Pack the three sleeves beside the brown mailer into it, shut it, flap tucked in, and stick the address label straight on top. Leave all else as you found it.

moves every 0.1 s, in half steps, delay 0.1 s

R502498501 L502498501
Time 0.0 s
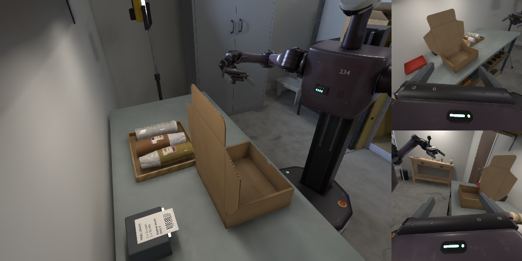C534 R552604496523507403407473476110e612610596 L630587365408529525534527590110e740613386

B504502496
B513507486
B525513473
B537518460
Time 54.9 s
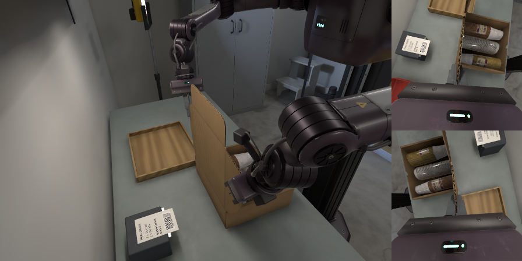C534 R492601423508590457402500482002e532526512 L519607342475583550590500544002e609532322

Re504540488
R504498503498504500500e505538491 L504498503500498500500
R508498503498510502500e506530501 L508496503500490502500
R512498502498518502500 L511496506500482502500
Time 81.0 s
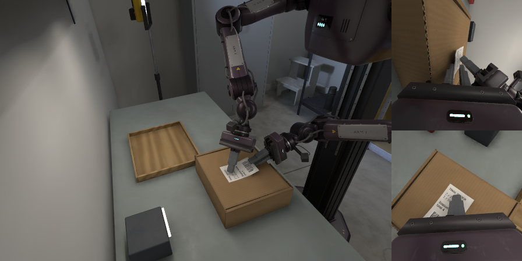C534 R523638388471583452414500552000e533535483 L541636395411534470467406489012e645586361

hold
L500498498
hold
hold
hold
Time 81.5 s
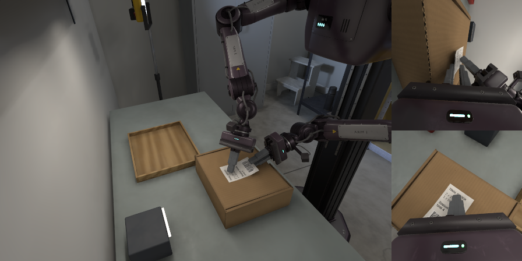C534 R523638388471583452414500552000e533535483 L541636394411534470467406489012e645585361

L519492507
L539486512
L546482505500500498500e533496495
L540480488501498494500e540492492
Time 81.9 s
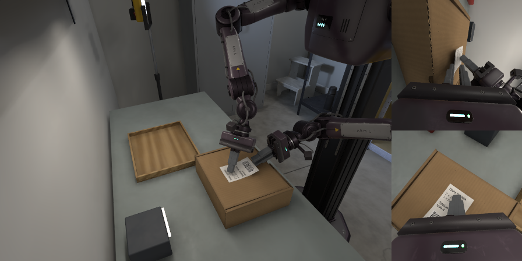C534 R523638388471583452414500552000e533535483 L547634396411535470467406489012e650585360

R506490503 L528482462502496488500
R512478504 L517484436503492480540
R521476507 L514484417503490476540
R534488513e497490504 L517482408504492472540
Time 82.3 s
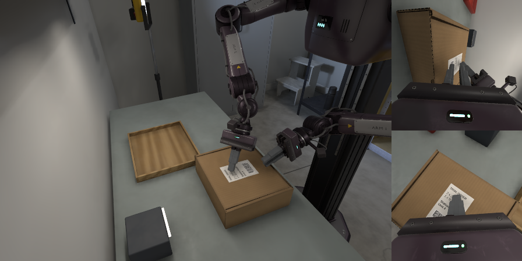C534 R525636389471583452414500552000e532533484 L552630385417545467457411486012e655579351

R538500514 L520480406504492472540
R531510511 L520480406504490472540
R519518509 L517482410504490474535
R509520505 L514482417503490476500
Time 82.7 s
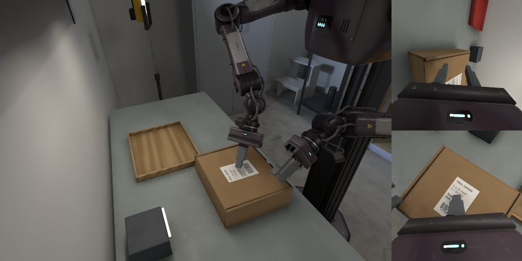C534 R532637391471583452414500552000e533534484 L556627364431563463440422479052e659566336

R504514503 L513486437503494480500
R502506502 L510488457502496486500
L507494481501498492500
R501502504 L503498496
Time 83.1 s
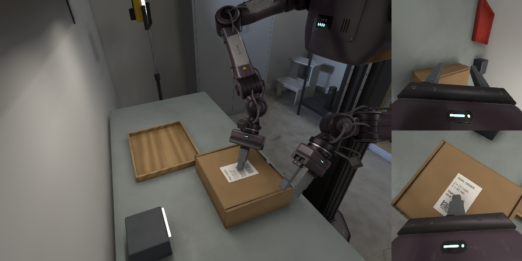C534 R532639391471583452414500552000e533535484 L558624351442571462432431475070e662556329

R505492505
R513478508
R525476510
R536486513
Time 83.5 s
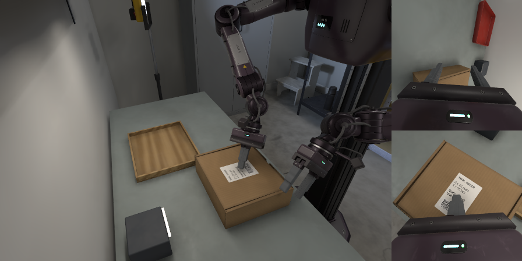C534 R534636392471583452414500552000e532534485 L558624351442572462431432475070e662556329

R536500515
R529512512
R517520509
R509522505
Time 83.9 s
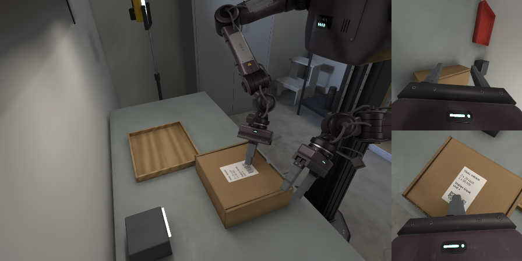C534 R541637394471583452414500552000e533536486 L558624351442572462431432475070e662556329

R504514503
hold
hold
hold
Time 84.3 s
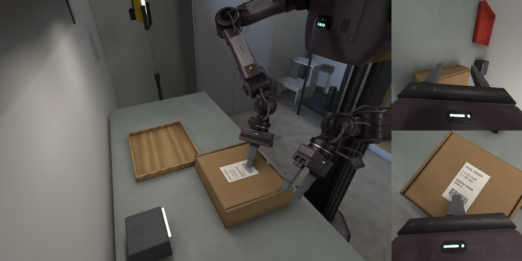C534 R541639394471583452414500552000e533536485 L558624351442572462431432475070e662556329

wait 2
L501498504
hold
L501498504
hold
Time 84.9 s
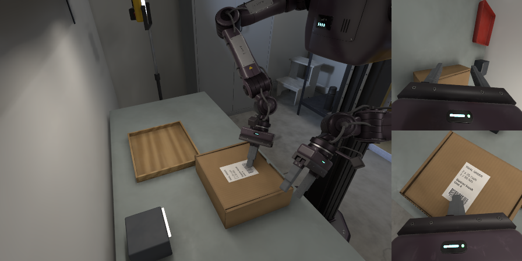C534 R541639394471583452414500552000e533536485 L558624351442572462431432475070e662556329

hold
R502480502
R501456506500500498540
R497442524500500500540
R495446550500500500540
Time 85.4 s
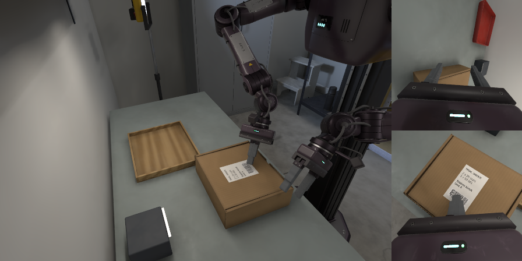C534 R541633395471583452414500552000e532532489 L558624351442572462431432475070e662556329

R489454577500500500540e490454571
R486466597500500500540e496452586
R485470605500500500540e508468610
R484472607500500500532e525488633
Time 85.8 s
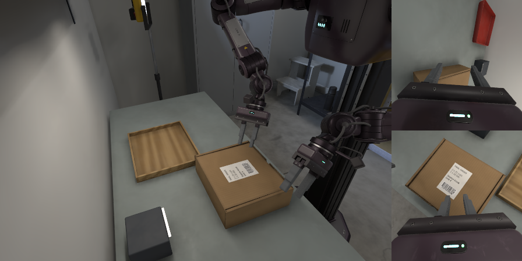C534 R538624413471583452414500552045e531523509 L558624351442572462431432475070e662556329

R487472605e545500636
R488474597e556502627
R491478577e554500599
R494486554
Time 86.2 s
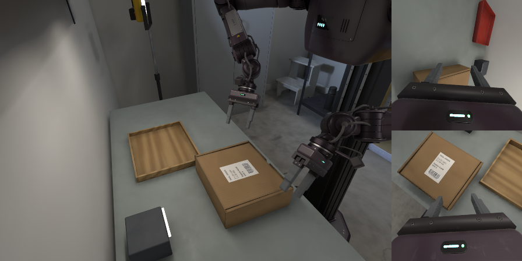C534 R535618435471583452414500552070e542523537 L558624351442572462431432475070e662556329

R496494526
hold
R500500500
hold
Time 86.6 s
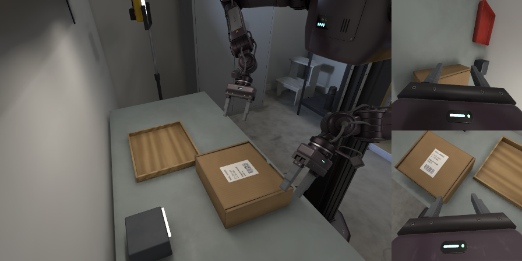C534 R534616440471583452414500552070e545522540 L558624351442572462431432475070e662556329

hold
hold
hold
hold
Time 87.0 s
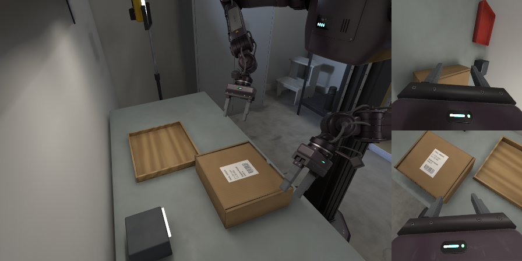C534 R534616440471583452414500552070e545522541 L558624351442572462431432475070e662556329

hold
hold
hold
hold
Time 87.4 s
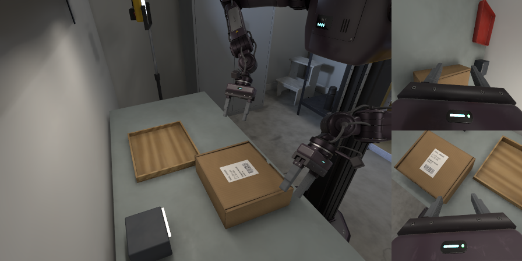C534 R534616440471583453414500552070e545522541 L558624351442572462431432475070e662556329

hold
hold
hold
hold
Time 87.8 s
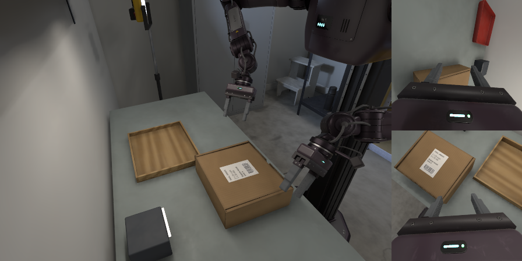C534 R534616440471583453414500552070e545522541 L558624351442572462431432475070e662556329

done
